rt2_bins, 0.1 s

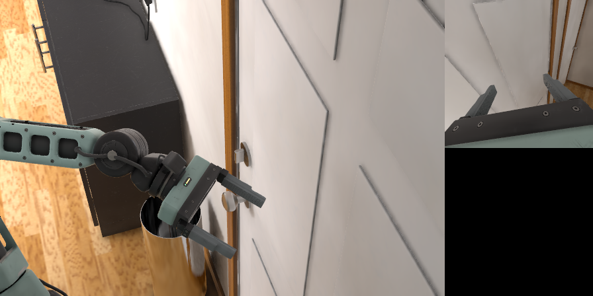R 430 -412 1454, 1 -96 -29, -100 -1 1, 98. Camera -153 -697 2373, 58 32 -75, 46 -89 -2

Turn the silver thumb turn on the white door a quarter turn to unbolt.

0 137 136 118 126 129 131 42
